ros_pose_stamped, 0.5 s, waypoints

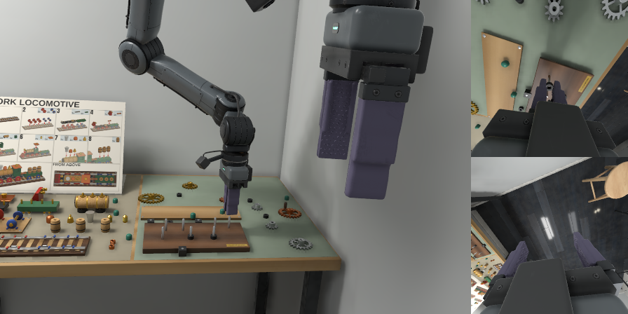R 303 -437 414, 0 0 -100, 0 -100 0, 94. L 234 260 70, 0 0 -100, 27 -96 0, 15. Base. Camera 192 -791 514, 4 96 -28, 100 -2 7
right_pose: {position: {x: 0.3027, y: -0.4374, z: 0.4145}, orientation: {x: 1.000, y: 0.000, z: 0.000, w: 0.000}}
right_gripper: {position: 0.0940}
left_pose: {position: {x: 0.2338, y: 0.2603, z: 0.0704}, orientation: {x: 0.991, y: 0.136, z: -0.001, w: 0.000}}
left_gripper: {position: 0.0148}
base: {forward: 0.0000, left: 0.0000, turn_left: 0.000}

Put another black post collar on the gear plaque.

right_pose: {position: {x: 0.3027, y: -0.4373, z: 0.4145}, orientation: {x: 1.000, y: 0.000, z: 0.000, w: 0.000}}
left_pose: {position: {x: 0.2333, y: 0.2602, z: 0.0408}, orientation: {x: 0.991, y: 0.137, z: 0.000, w: 0.001}}
left_gripper: {position: 0.0000}
